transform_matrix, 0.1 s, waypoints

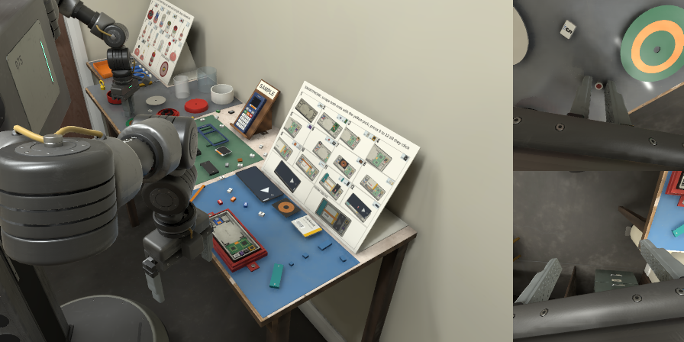R 400 -329 179, 0 0 -100, 73 68 0, 110. L 190 615 15, 0 0 -100, -45 -89 0, 19. Base. Camera 457 -862 797, 11 80 -60, 99 -14 0
right matrix: -0.685 0.729 -0.001 0.400 0.729 0.685 0.003 -0.329 0.003 0.001 -1.000 0.179; gripper: 0.110
left matrix: 0.892 -0.453 -0.003 0.190 -0.453 -0.892 0.001 0.615 -0.003 0.000 -1.000 0.015; gripper: 0.019
base: 0.000 0.000 0.000

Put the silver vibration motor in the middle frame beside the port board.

right matrix: -0.691 0.723 -0.003 0.400 0.723 0.691 0.006 -0.329 0.006 0.002 -1.000 0.179
left matrix: 0.891 -0.454 -0.002 0.190 -0.454 -0.891 0.001 0.615 -0.003 0.000 -1.000 0.016; gripper: 0.016
base: 0.000 0.000 0.001
